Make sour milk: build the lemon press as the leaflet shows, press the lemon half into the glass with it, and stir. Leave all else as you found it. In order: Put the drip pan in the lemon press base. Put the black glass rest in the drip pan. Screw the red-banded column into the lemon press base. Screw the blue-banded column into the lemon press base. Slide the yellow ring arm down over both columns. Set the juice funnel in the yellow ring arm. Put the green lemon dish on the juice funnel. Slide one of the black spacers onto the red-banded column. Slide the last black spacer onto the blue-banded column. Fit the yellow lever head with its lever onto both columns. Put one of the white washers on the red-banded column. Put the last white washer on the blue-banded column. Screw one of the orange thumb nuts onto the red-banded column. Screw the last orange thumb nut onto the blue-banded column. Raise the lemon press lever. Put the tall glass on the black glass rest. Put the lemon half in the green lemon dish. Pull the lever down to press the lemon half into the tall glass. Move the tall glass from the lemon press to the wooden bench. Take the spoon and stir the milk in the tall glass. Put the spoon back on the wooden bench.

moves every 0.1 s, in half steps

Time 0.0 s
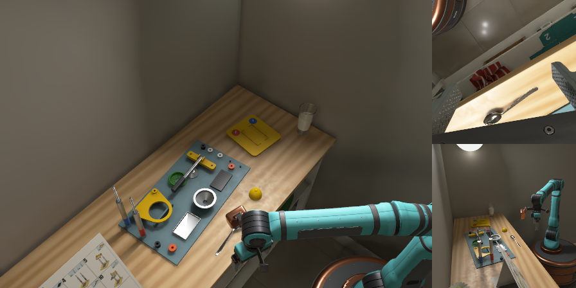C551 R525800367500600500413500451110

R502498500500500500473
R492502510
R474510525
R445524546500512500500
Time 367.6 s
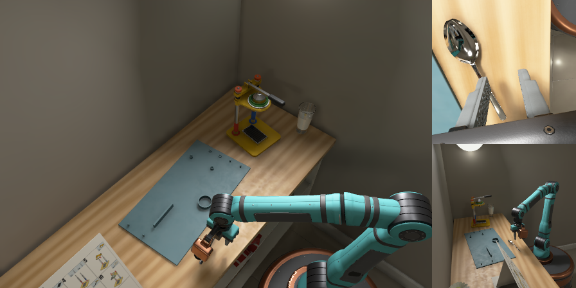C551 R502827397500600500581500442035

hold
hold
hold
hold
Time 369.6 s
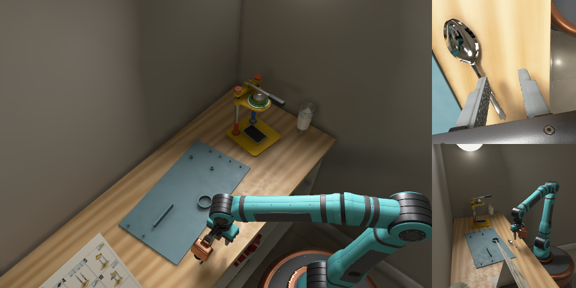C551 R502827397500600500581500442035

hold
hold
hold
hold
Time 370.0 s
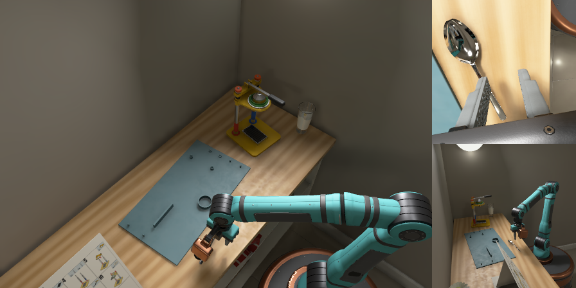C551 R502827397500600500581500442035

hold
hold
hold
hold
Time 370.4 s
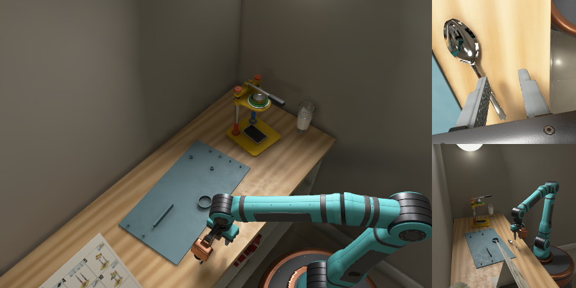C551 R502827397500600500581500442035

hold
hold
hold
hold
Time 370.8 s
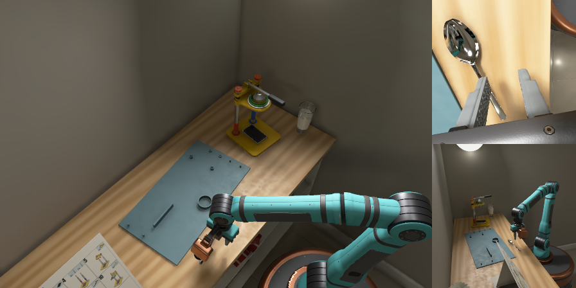C551 R502827397500600500581500442035

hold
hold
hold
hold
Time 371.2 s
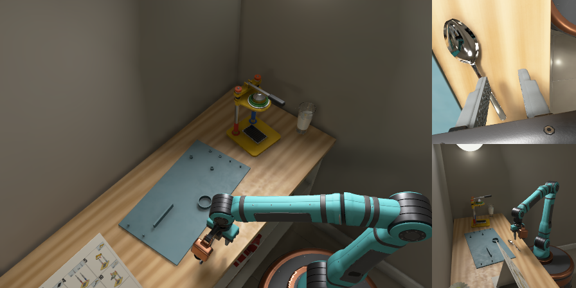C551 R502827397500600500581500442035

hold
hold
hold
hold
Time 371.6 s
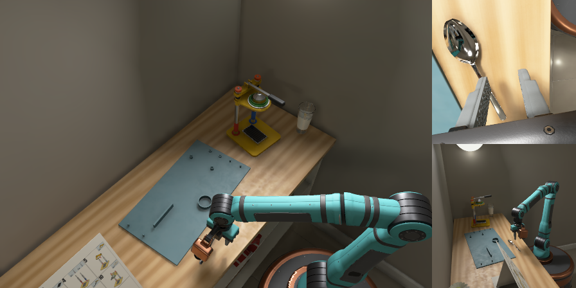C551 R502827397500600500581500442035

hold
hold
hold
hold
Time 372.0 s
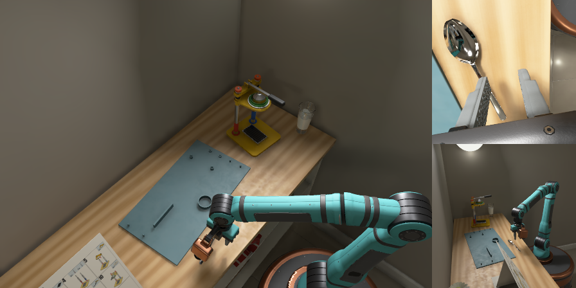C551 R502827397500600500581500442035

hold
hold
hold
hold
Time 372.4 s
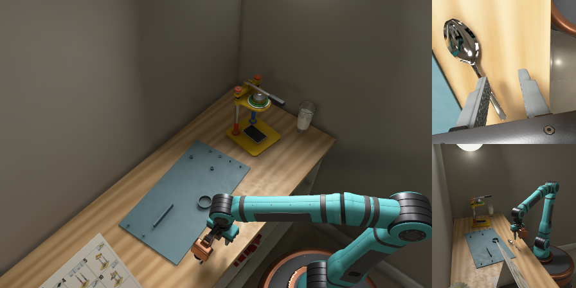C551 R502827397500600500581500442035

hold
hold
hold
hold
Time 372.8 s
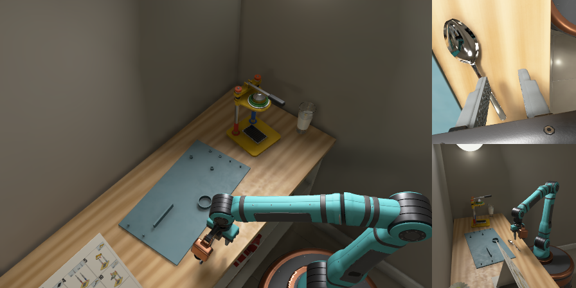C551 R502827397500600500581500442035

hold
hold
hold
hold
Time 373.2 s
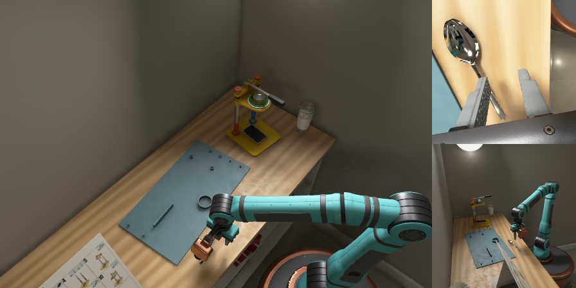C551 R502827397500600500581500442035

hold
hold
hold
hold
